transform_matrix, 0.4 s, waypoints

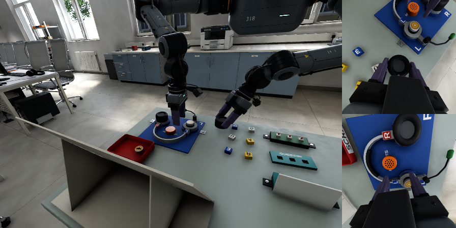R 448 -348 70, 0 0 -100, -99 14 0, 56. L 410 -170 51, 20 -54 -82, -94 -35 0, 58. Base. Camera 992 -205 412, -83 -27 -49, -26 96 -8
right matrix: -0.139 -0.990 0.000 0.448 -0.990 0.139 0.001 -0.348 -0.001 0.001 -1.000 0.070; gripper: 0.056
left matrix: 0.289 -0.936 0.199 0.410 -0.767 -0.351 -0.537 -0.170 0.573 0.002 -0.820 0.051; gripper: 0.058
base: 0.000 0.000 0.000

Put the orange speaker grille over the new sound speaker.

right matrix: -0.073 -0.997 -0.001 0.466 -0.997 0.073 0.002 -0.387 -0.002 0.002 -1.000 0.054; gripper: 0.060
left matrix: 0.289 -0.936 0.199 0.410 -0.768 -0.351 -0.536 -0.170 0.572 0.002 -0.820 0.051; gripper: 0.048
base: 0.000 0.000 0.001
